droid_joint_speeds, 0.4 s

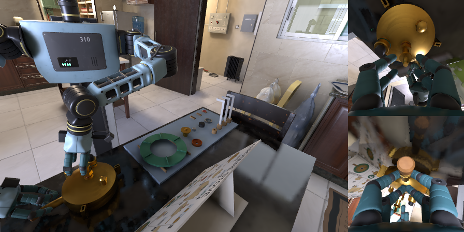R joints 46 42 -66 70 -63 62 -27, 495 -131 818, -5 78 -63, -88 -33 -34, 14, tips 18 -16 130, 19 15 130, -19 5 131, -19 -5 131. L joints 85 17 -100 87 -87 66 62, 461 -38 903, -3 -24 -97, 99 -12 0, 37, tips 19 27 131, 19 -27 131, -19 -26 131, -19 26 131. Torso joints 720. Base. Camera 892 78 1302, -78 37 -51, 40 92 5

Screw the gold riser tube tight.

[0.00, 0.00, 0.00, 0.00, 0.00, 0.00, 0.00, 1.00, 0.000, 0.000, 0.000, 0.000, 0.000, 0.000, 0.000, 0.000, 0.000, 0.000, 0.000, 0.000, 0.07, 0.10, -0.16, 0.47, -0.93, -0.13, 2.65, 0.67, 0.000, 0.000, 0.000, 0.000, 0.000, 0.000, 0.000, 0.000, 0.000, 0.000, 0.000, 0.000, 0.000, 0.000, 0.000, 0.000]
